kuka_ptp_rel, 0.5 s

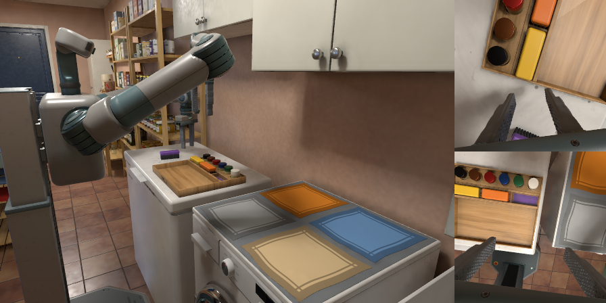R joints 123 28 -91 101 -58 98 -104, 513 -95 347, 0 0 -100, 0 -100 0, 128. L joints 100 47 -97 106 -84 89 -7, 591 267 113, 0 0 -100, -90 -43 0, 55. Torso joints 662. Base. Camera 11 -1176 505, 48 84 -27, 87 -50 0

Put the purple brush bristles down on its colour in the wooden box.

L: PTP_REL {A1 0.34, A2 7.46, A3 -0.07, A4 1.88, A5 -0.39, A6 0.70, A7 13.71}
L: GRIP(59.9)
